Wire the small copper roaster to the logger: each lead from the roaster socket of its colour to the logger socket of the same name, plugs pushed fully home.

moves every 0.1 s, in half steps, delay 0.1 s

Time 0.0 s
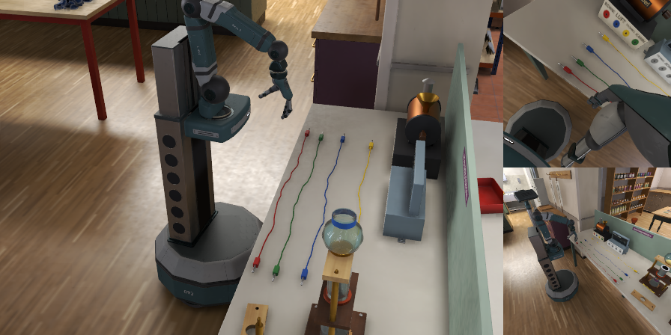C532 R518744752447582521576557470096t515488623i521606624m504606625e446650777

hold
Rm500498500
Ri498500500m500481499
Ri496500500m500456485
Ri495500500m501444462
Ri496500500m502456456
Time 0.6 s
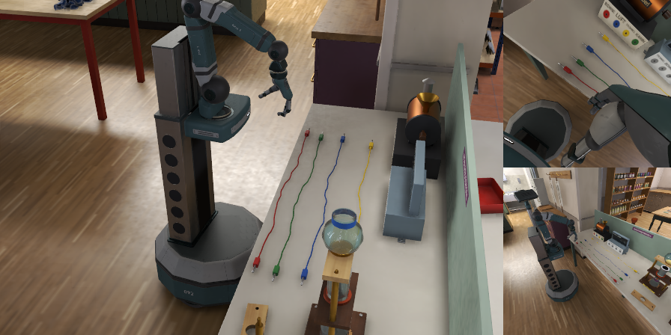C532 R518744752447582521576557470087t515488623i519605624m504575619e446650777

Rm502480467
Rm501495485
Rm501498493
Rm500500495
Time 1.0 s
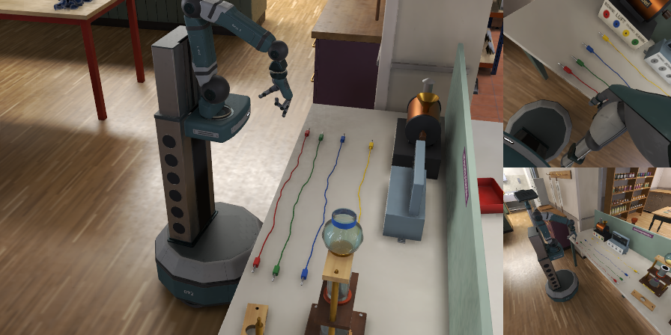C532 R518744752447582521576557470072t515488623i516605624m506544579e446650777

R500496500
R500490500e500490500
R500478500e500476500
R500468500e502464499
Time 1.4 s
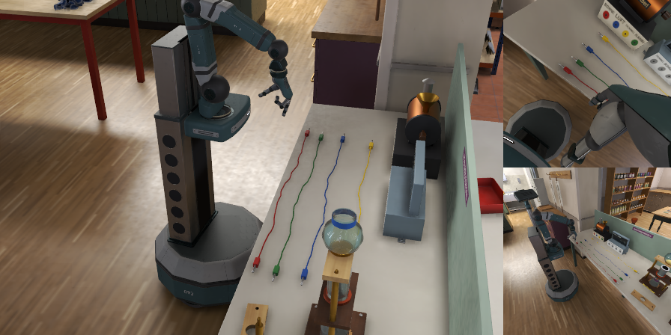C532 R518742752447582521576557470072t515488623i516605624m506544575e446650777

R500460500e500458500
R500452500e498456501
R500444500e495456503
R500446500e496456501
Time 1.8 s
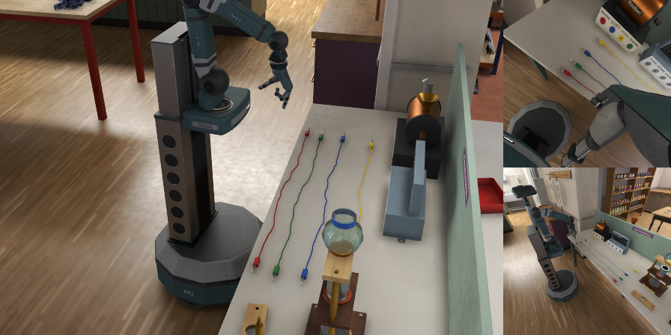C532 R518733752447582521576557470072t515488623i516605624m506544574e446642777

R500454500e500456500
R500458500e500456500
R500456500e500456500
R500458500e502456501
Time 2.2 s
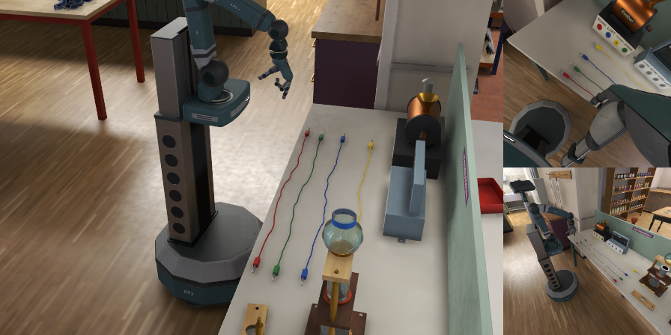C532 R518723753447582521576557470072t515488623i516605624m506544574e445633777

R500458500e500456500
R500456500e500456500
R500454500e500456500
R500458500e502456501
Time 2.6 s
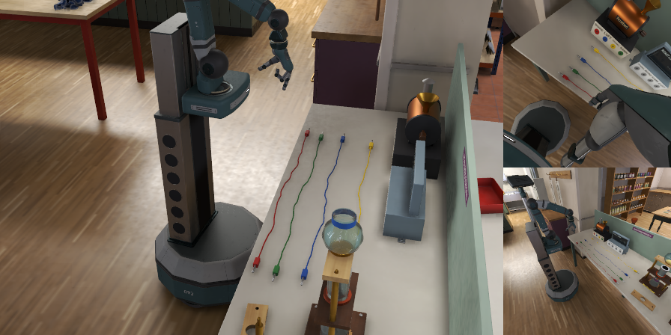C532 R518714753447582521576557470072t515488623i516605624m506544574e445623777

R501460498e502456501
R501460498e500456500
R500456500e500458500
R500458500e500458500
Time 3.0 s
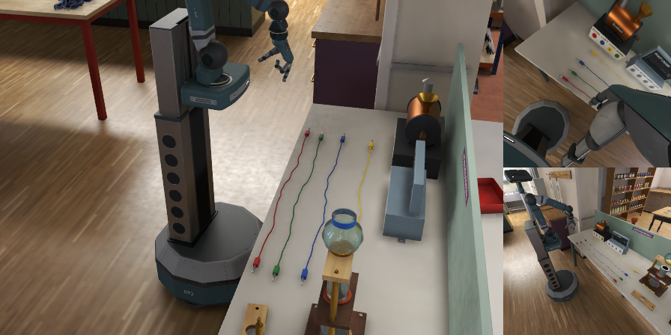C532 R518705752447582521576557470072t515488623i516605624m506544574e446614777

R500458500e500458500
R500458500e500458500
R500458500e500458500
R500460500e500458500
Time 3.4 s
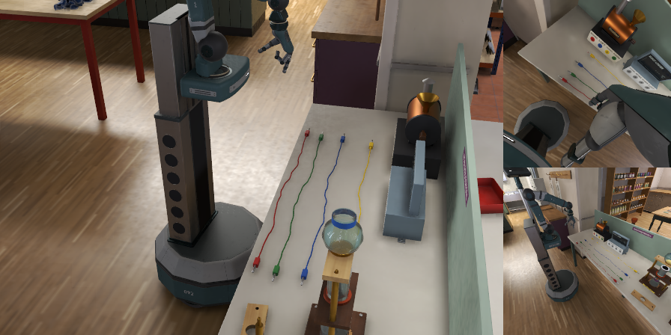C532 R518696752447582521576557470072t515488623i516605624m506544574e446605777

R500468500e504458499
R500478500e505464497
R500490500e502480499
hold
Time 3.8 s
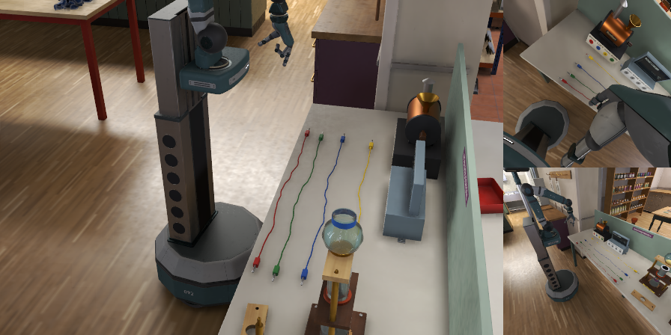C532 R518690752447582521576557470072t515488623i516605624m506544574e446597777

R500498500
hold
hold
hold
B499500498
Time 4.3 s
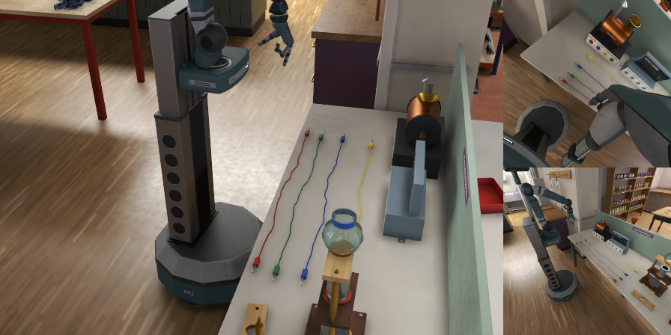C532 R518690752447582521576557470072t515488623i516605624m506544574e446596776

B498500493
B497500485
B495500477
B493500471
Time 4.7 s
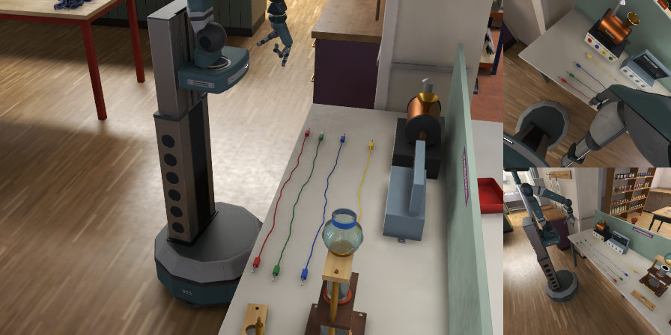C532 R517690751447582522575557468072t515488623i516605624m506544574e446596777

R498500500 B491500465
B490500458
B489501451
B488501445
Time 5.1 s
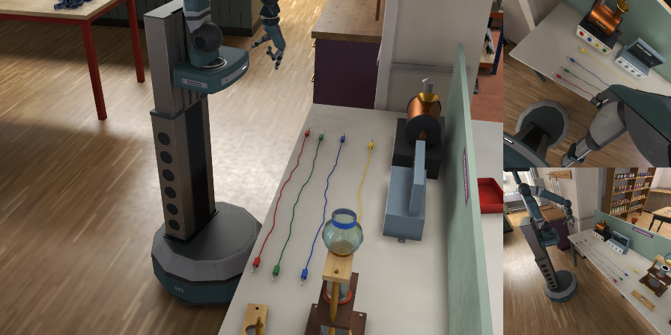C532 R510690745450582528572557460072t515488623i516605624m506544574e443596778

B486501441
R498498500 B484501436
B483501431
B483501427
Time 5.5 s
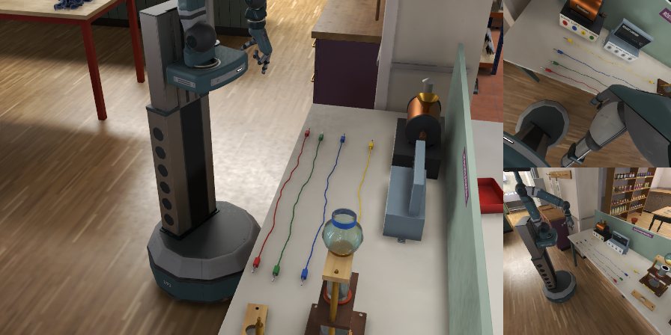C532 R498690737456582536563557448072t515488623i516605624m506544574e438596782

R500500498 B482501423
B481502420
B480502416
B480502415
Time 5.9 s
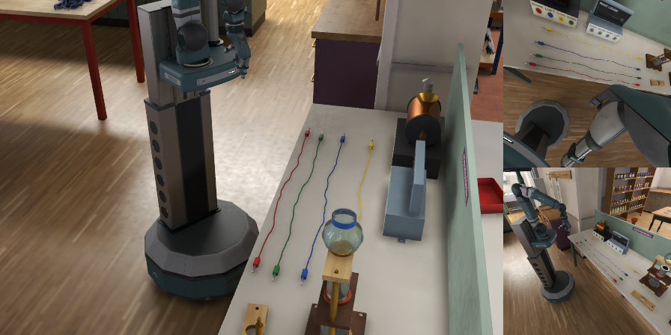C532 R481690730465582546550557435072t515488623i516605624m506544574e433596787

B479502415
B479502414
B479502413
B479502413
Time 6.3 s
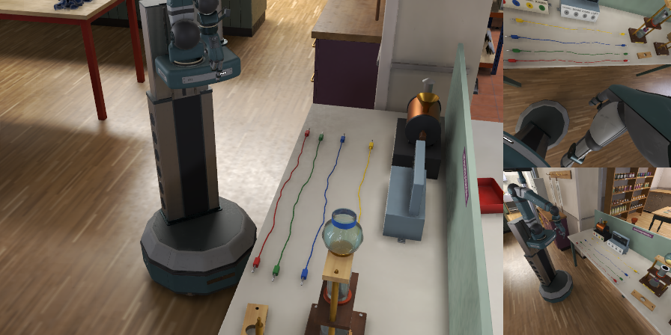C532 R460690727478582553532557424072t515488623i516605624m506544574e428596795

B479502414
B480502415
B481502417
B481502420
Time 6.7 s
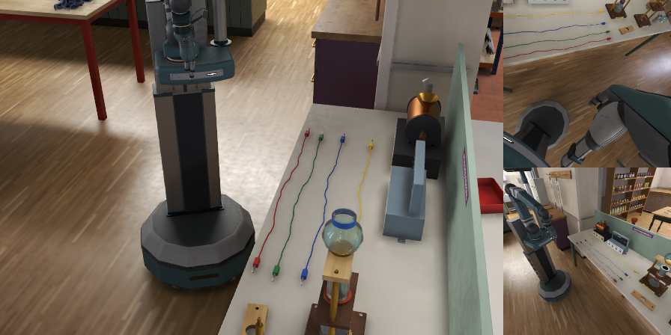C532 R440690730492582557512557419072t515488623i516605624m506544574e426596803

B482502423
B482502426
B483502430
B484502435
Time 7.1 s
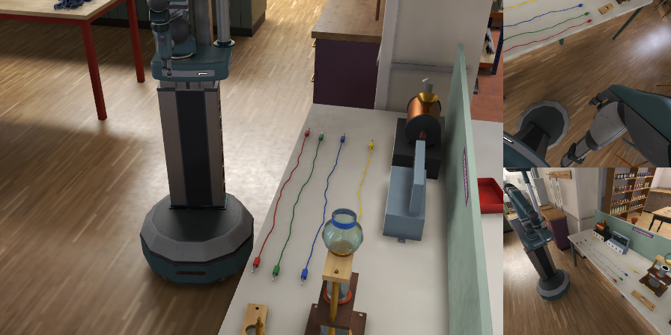C532 R423690736505582557493557418072t515488623i516605624m506544574e426596811

B486501440
R501500498 B487501446
B489501451
B490501456
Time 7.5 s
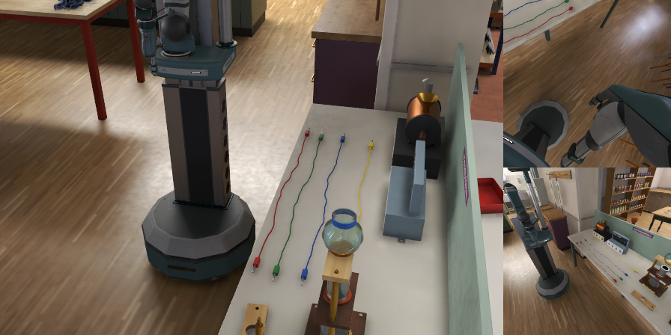C532 R411690744514582556480557421072t515488623i516605624m506544574e427596817

B492501462
B493501469
B495501475
R502500501 B496501483
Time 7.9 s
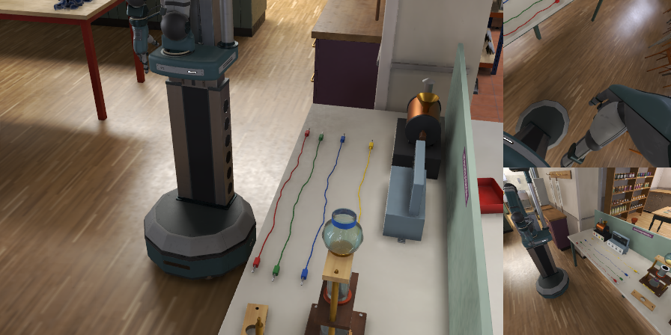C532 R405690749520582554471557423072t515488623i516605624m506544574e428596821

B498501490
B500501497
B506501504
B514501512
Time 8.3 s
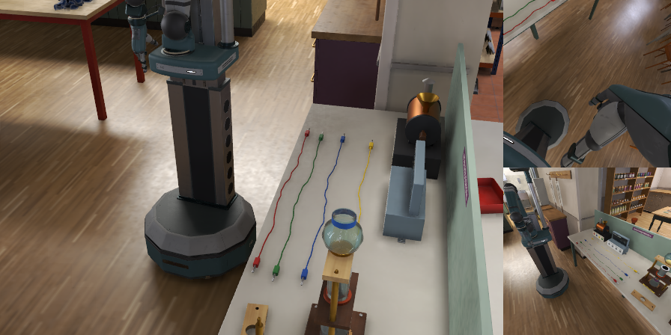C532 R404690750521582553470557424072t515488623i516605624m506544574e428596822

B523501519
B531501524
B538502529
R501500498 B545502537
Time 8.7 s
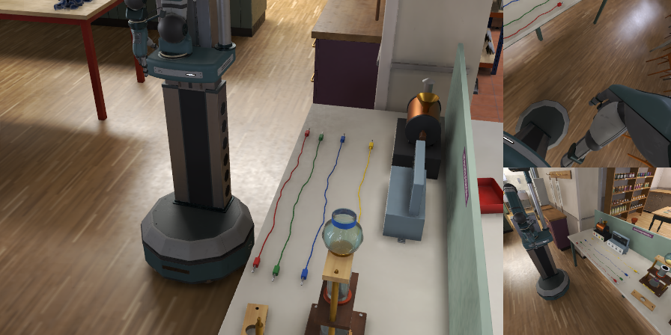C532 R406690739517582555476557422072t515488623i516605624m506544574e425596814

B551502543
B557502549
B562503556
R501500498 B567503561
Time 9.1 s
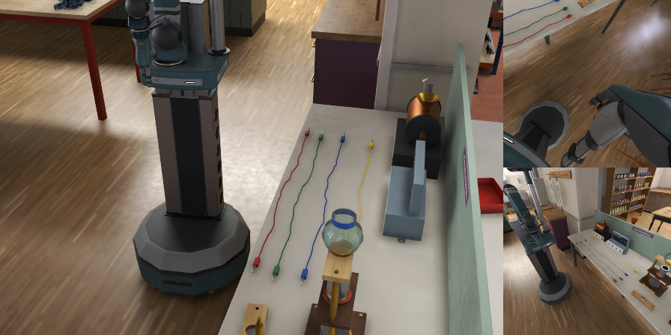C532 R412690715509582557487557419072t515488623i516605624m506544574e420596794

B570504564
B572504567
B572504568
B573504568
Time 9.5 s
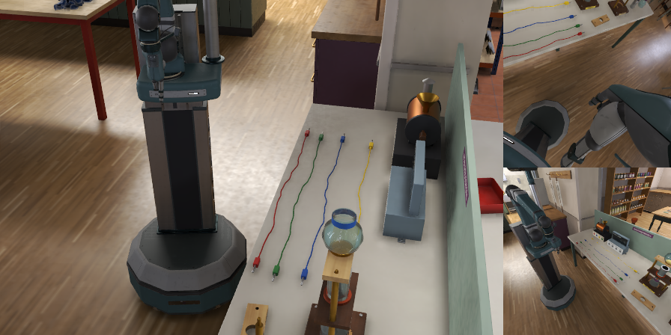C532 R425690685498582557504557418072t515488623i516605624m506544574e417596765

B572504569
B571504568
B568504566
B565504562
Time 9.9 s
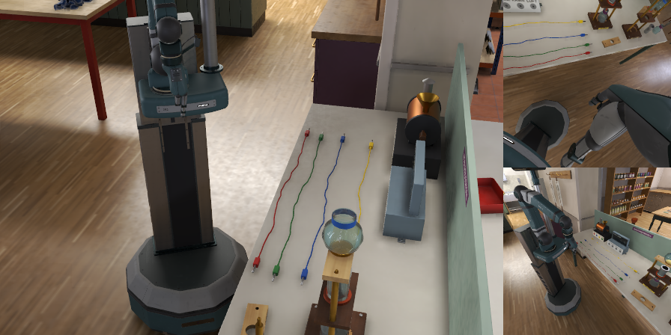C532 R444690658486582556520557421072t515488623i516605624m506544574e421596734

B560504558
B555503552
B549502546
B543502539
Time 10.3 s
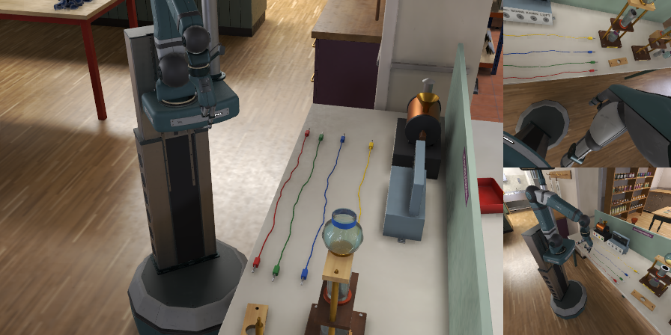C532 R464690639477582553533557425072t515488623i516605624m506544574e428596710

B536502533
B528501525
B520501515
R498500501 B511501508
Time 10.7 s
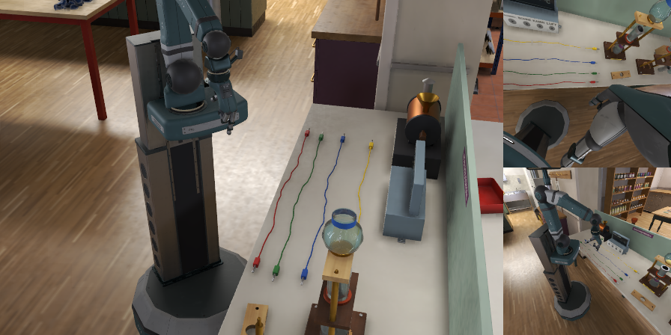C532 R476690630472582550540557429072t515488623i516605624m506544574e435596695

hold
hold
hold
hold
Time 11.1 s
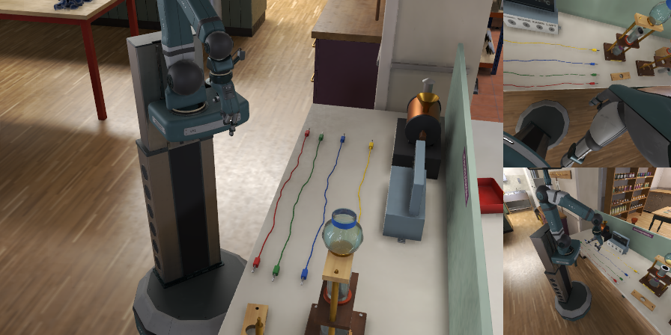C532 R477690629472582550540557429072t515488623i516605624m506544574e437596693

hold
hold
hold
hold
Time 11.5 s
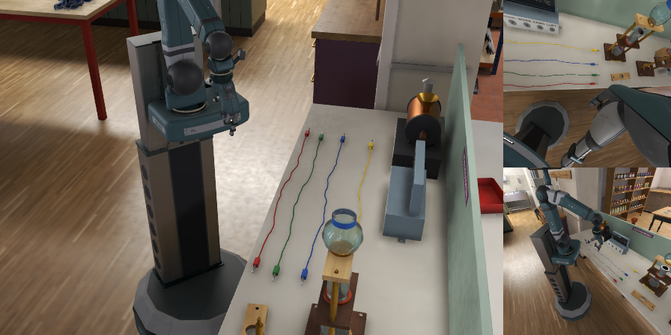C532 R477690629472582550541557429072t515488623i516605624m506544574e436596693

hold
E505501
E526503
E558506
E590509
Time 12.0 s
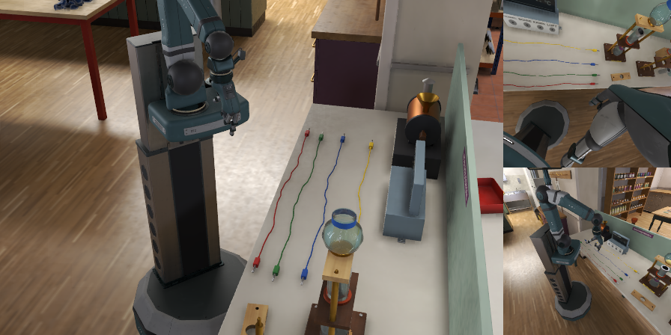C532 R477690629472582550541557429072t515488623i516605624m506544574e436596693

E609511
E609511
E588509
hold
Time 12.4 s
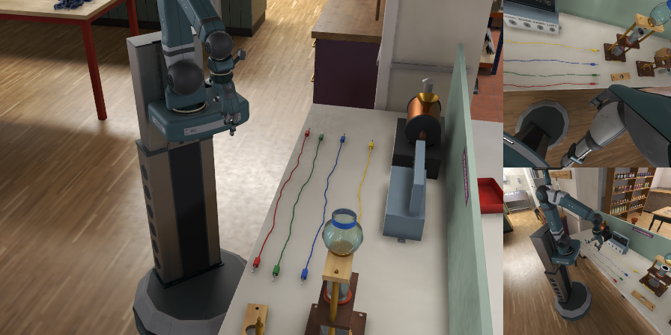C532 R477690629472582550541557429072t515488623i516605624m506544574e436596693

hold
hold
hold
hold
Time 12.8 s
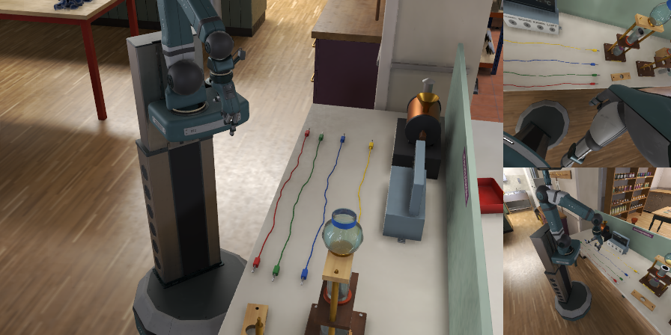C532 R477690629472582550541557429072t515488623i516605624m506544574e436596693

hold
hold
R510510492498496500500t500508501i500487501
R522520482495490497500t500512501i500483501
R538534469493484496500t500513501i500485501
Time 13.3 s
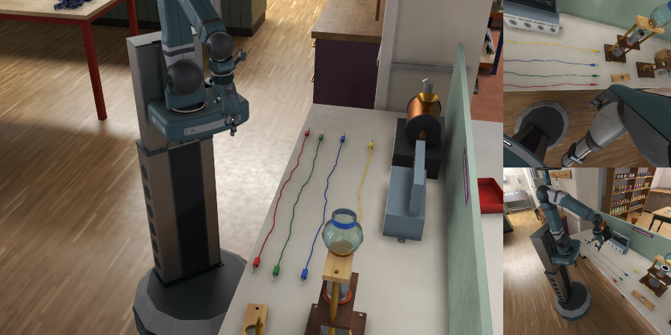C532 R479691628471583548542556429064t515492624i516598625m506544574e437596692

R547546461489480493500t500513500i500487500
R557556453487476493500t500513500i500487500
R565562447485474493500t500513500i500488500
R570566444483474492500t500512500i500488500
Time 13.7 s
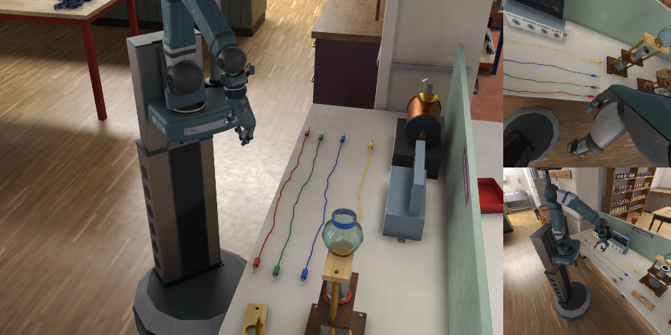C532 R489701619467587538555550433039t515508624i516580625m506544574e443595681

R570566444484476490500t500511500i500490500
R569566446482476490500t500510500i500496500
R569566446482476490500t500509500i500496500
R569566446481478492500t501508499i501488498m500500499
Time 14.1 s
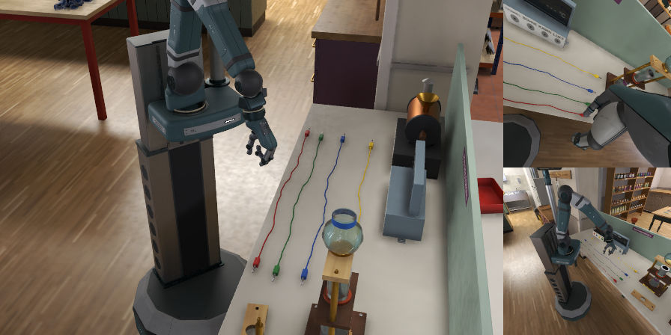C532 R503715606467592521569539439022t515521624i516571625m506544574e456597664

R570566444483480492500t500502500i499498500m500499500
R570566444481480492500t501511497i501489497m500500499
R567566445481480492500t499500501i499505501m500500501
R567566445481480492500
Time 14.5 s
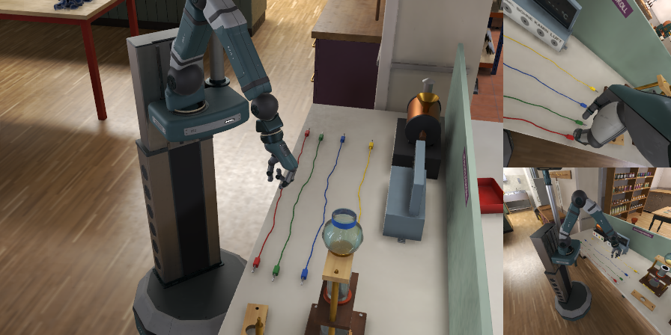C532 R517729594470595506579529446009t516529623i516562624m506543574e469604650

R569568446481480492500t499495501
R570568444481482492500
R568566443481482494500
R568566443481482494500
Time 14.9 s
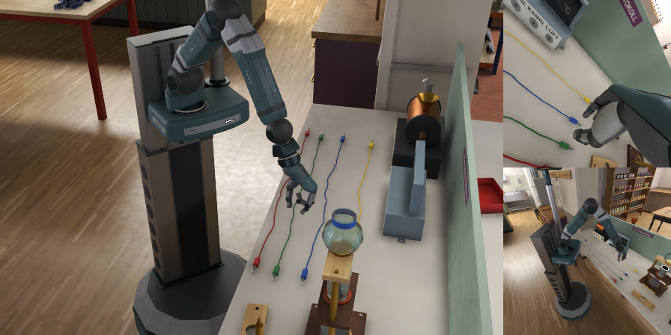C532 R532743582474596490587519454015t515525624i515568625m506544575e481615638

R567566445479482493500
R567568445479484493500
R568568443479484493500
R568566443479484493500
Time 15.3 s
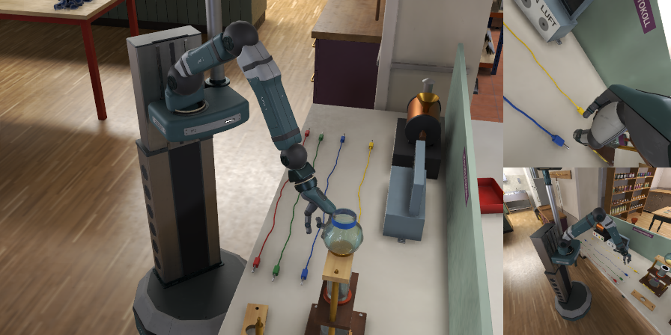C532 R546757570480595475593510464016t515525624i515568625m506544575e492630628

R567564445479486493500
R560560450481488494500
R552552458484488497500
R540538468486490497500
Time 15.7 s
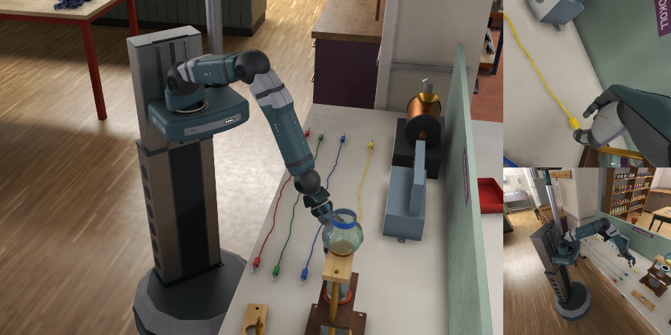C532 R559770558486591461596503472016t515525624i515568625m506544575e499648622

R527524479
R513512488495498497500
hold
hold
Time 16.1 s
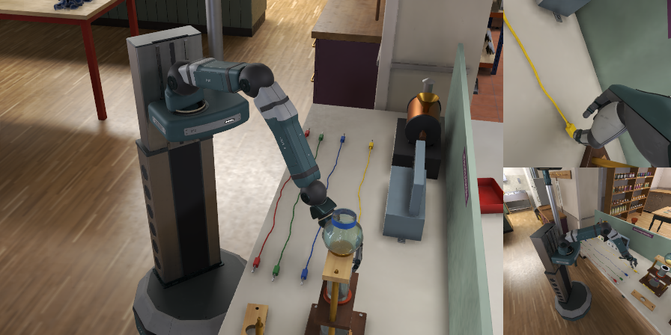C532 R564775554489589455597500476016t515525624i515568625m506544575e502657620

hold
R501510496
R501522488
R498536481500502500500
R497542479500502500500i500499500
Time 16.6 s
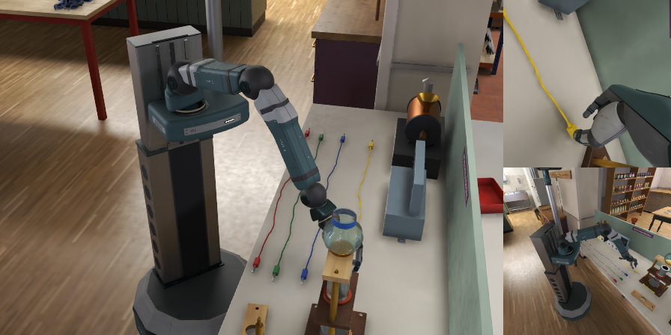C532 R564777553489589455597500475016t515525624i515568625m506544575e502660619

R496536481500502500500t500504499i500495499m500500499
R497526485t500505500i500495500
R498516491t500504500i500495500
R499508496
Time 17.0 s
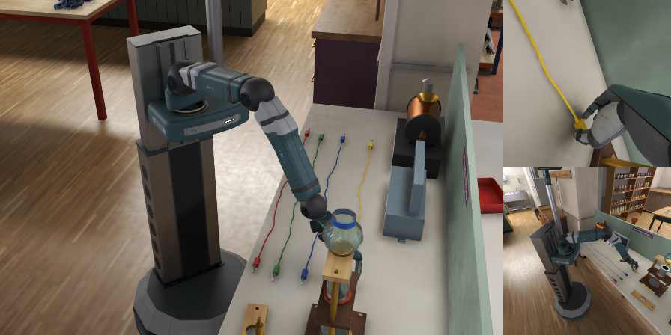C532 R563784549488589455597500474012t515528624i515565625m506544574e502668617

R498502498500500500500t500503500i500496500
R498502500i500495500
Rt500503500
Rt500503501i501494500
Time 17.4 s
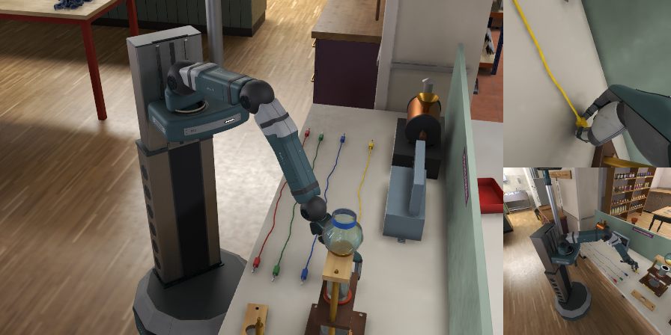C532 R563785548488589455597500474007t515531624i515561626m506544574e502669617

Rt500499500i500497499
Rt500503499i501494498
Rt501508497i502490496m500500497
Rt501511496i502489496
